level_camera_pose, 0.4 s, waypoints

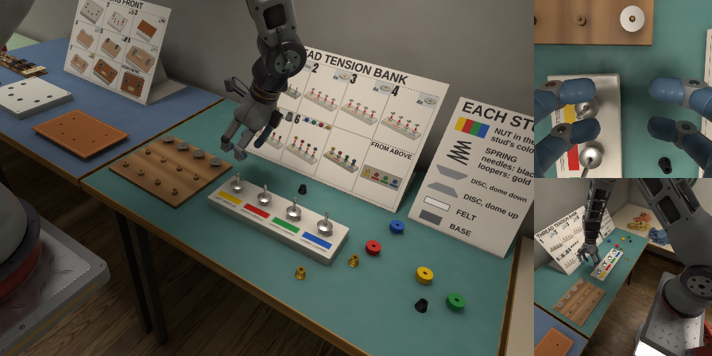R -26 467 697, -26 95 16, 54 0 84, 38, tips 18 -27 131, 18 27 131, -18 28 131, -18 -27 131. Base. Camera 575, 4 62 79, 100 -6 0
R493617424474595516554500584038t500500500i500500500m500500500r500500500 B500500500

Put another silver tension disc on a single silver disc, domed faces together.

R481625436491599505554500584039i500499500
